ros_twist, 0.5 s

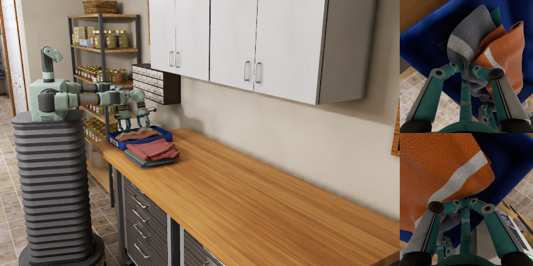R 459 160 61, 5 -13 -99, -35 93 -14, 1, tips 0 -9 144, 3 0 146, -13 5 145. L 597 206 64, 14 -35 -93, 33 -86 38, 8, tips 0 13 148, 12 -5 148, -7 -6 148. Base. Camera 420 -2354 765, 21 94 -28, 98 -21 1

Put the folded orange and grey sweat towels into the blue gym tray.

right_twist: {linear: {x: -0.016, y: 0.003, z: 0.018}, angular: {x: 0.00, y: 0.00, z: 0.00}}
right_gripper: {position: 0.016}
right_thumb: {thumb_x: 0.000, thumb_y: 0.000, thumb_z: 0.000}
right_index: {index_x: 0.000, index_y: 0.000, index_z: 0.000}
right_middle: {middle_x: 0.000, middle_y: 0.000, middle_z: 0.000}
left_twist: {linear: {x: -0.004, y: 0.013, z: 0.019}, angular: {x: 0.00, y: 0.00, z: 0.00}}
left_gripper: {position: 0.023}
left_thumb: {thumb_x: 0.000, thumb_y: 0.000, thumb_z: 0.000}
left_index: {index_x: 0.000, index_y: 0.000, index_z: 0.000}
left_middle: {middle_x: 0.000, middle_y: 0.000, middle_z: 0.000}
cmd_vel: {linear: {x: 0.000, y: 0.000}, angular: {z: 0.000}}
